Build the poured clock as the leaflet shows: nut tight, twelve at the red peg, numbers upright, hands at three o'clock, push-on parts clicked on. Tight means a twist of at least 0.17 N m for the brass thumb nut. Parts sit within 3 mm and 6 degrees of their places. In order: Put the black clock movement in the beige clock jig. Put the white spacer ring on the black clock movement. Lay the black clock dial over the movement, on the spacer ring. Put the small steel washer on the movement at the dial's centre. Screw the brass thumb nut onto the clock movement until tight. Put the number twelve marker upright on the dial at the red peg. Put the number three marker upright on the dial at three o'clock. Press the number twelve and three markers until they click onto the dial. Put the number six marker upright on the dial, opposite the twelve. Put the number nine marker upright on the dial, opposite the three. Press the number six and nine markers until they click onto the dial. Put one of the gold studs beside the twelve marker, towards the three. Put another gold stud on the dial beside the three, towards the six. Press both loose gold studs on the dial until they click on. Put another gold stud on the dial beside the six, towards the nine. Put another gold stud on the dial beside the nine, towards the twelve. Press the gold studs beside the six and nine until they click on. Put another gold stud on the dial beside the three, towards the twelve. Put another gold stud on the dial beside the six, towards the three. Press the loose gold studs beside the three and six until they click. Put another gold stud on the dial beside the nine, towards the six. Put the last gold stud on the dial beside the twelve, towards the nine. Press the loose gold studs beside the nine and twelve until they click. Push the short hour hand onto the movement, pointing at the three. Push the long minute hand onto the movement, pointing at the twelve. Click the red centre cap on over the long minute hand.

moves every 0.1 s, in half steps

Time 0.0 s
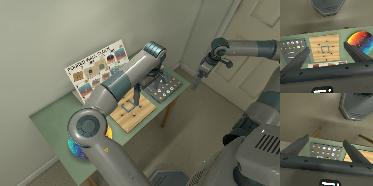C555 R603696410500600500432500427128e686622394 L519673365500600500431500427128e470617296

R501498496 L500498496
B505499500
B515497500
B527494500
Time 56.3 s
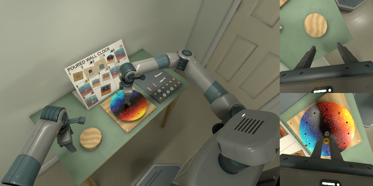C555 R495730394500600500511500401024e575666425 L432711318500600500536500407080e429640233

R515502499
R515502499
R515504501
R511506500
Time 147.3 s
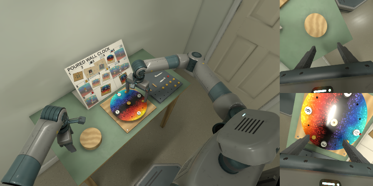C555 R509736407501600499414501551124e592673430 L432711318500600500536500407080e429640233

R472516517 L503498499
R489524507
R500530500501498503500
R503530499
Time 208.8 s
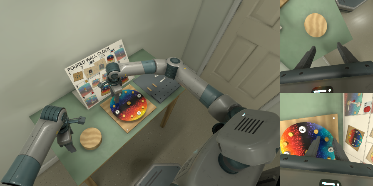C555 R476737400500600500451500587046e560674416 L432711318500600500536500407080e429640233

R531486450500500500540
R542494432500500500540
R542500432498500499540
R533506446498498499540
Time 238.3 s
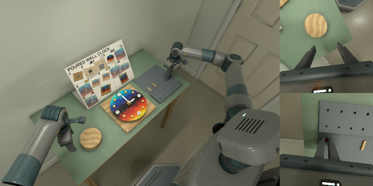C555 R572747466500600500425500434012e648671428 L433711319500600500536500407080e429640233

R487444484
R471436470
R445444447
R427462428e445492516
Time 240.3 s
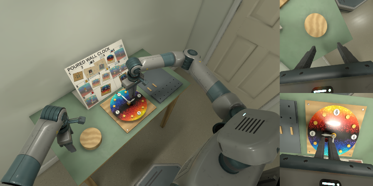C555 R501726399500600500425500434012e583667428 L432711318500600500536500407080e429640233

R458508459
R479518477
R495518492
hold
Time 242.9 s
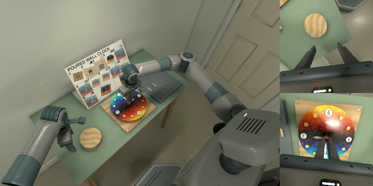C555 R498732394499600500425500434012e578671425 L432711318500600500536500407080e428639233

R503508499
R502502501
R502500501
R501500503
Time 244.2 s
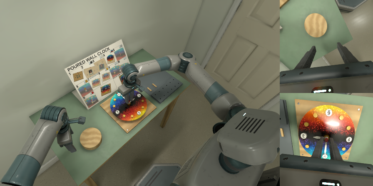C555 R498732395500600500425500434022e577671425 L432711318500600500536500407080e428639233

R502462501500500500540
R504438501500502500540
R507424505500506500540
R515432512500516500536
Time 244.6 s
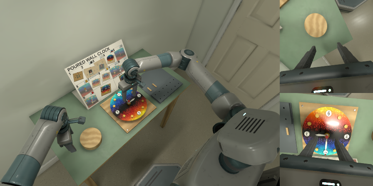C555 R499722395500600500424500435078e577666426 L432711318500600500536500407080e428639233

R525448520500526500500
R532468529500536500500
R539474534500542500500
R540478536500546500500
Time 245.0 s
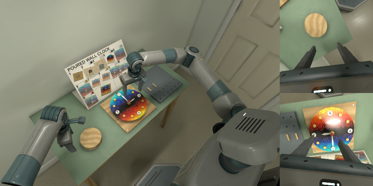C555 R504716400500600500411500454090e582662428 L432711318500600500536500407080e428639233

R540478536500546500500
R538480535500546500500
R536480535500542500500
R531484526500534500500
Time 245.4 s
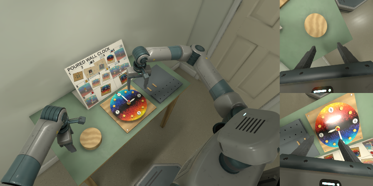C555 R510712407500600500402500480090e590661430 L432711318500600500536500407080e428639233

R523488519501524498500
R514492509
R505496504500506500500
R502498501
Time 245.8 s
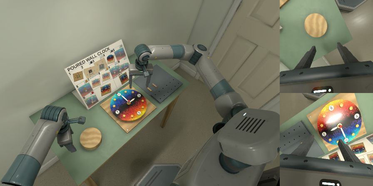C555 R512711409500600500401500488090e593660431 L432711318500600500536500407080e429639233

hold
hold
hold
hold
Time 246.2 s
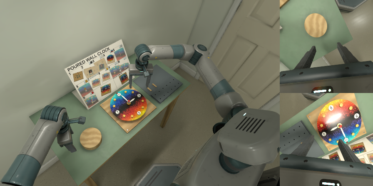C555 R512711409500600500401500488090e593660431 L432711318500600500536500407080e428639233

hold
hold
hold
hold
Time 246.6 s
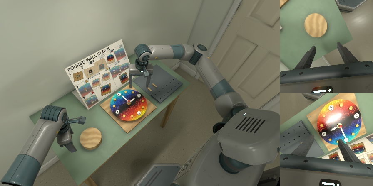C555 R512711409500600500401500488090e593660431 L432711318500600500536500407080e428639233

done
